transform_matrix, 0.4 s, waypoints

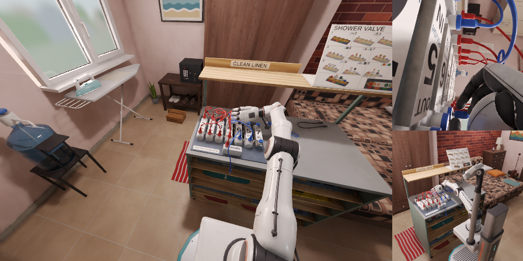R 810 112 948, 47 72 -50, -76 62 17, 9, tips 25 45 155, 25 88 156, 9 62 105, -14 57 96, -30 55 84. Base. Head 14 43. Camera 23 175 1541, 71 17 -69, 23 -97 0
matrix: -0.437 -0.764 0.475 0.810 -0.299 0.621 0.725 0.112 -0.849 0.175 -0.500 0.948; gripper: 0.009; thumb: 0.025 0.045 0.155; index: 0.025 0.088 0.156; middle: 0.009 0.062 0.105; ring: -0.014 0.057 0.096; little: -0.030 0.055 0.084
base: 0.000 0.000 0.000
head: 0.236 0.757

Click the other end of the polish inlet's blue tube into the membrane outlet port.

matrix: -0.414 -0.769 0.487 0.813 -0.318 0.624 0.714 0.115 -0.853 0.141 -0.503 0.964; gripper: 0.008; thumb: 0.025 0.046 0.154; middle: 0.008 0.062 0.106; ring: -0.014 0.057 0.098
